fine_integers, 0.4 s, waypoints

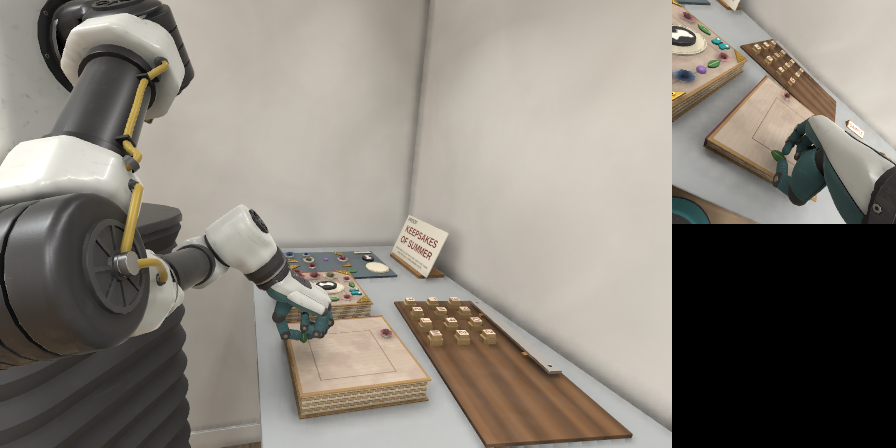R 136 -364 63, 0 0 -100, 50 -87 0, 2, tips 18 34 106, 18 57 108, 7 45 66, -10 42 59, -22 41 53. Base. Camera -375 -548 398, 94 26 -23, 28 -96 5
13649,-36374,6267,30327,8060,16,223,1795,3368,10642,1835,5716,10830,654,4464,6599,-1043,4159,5863,-2182,4074,5299,0,0,0

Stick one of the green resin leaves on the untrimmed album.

13206,-36479,5250,30203,8873,35,0,1861,3569,10555,1933,5405,10657,652,4473,6601,-1061,4173,5857,-2121,4099,5356,22,11,1
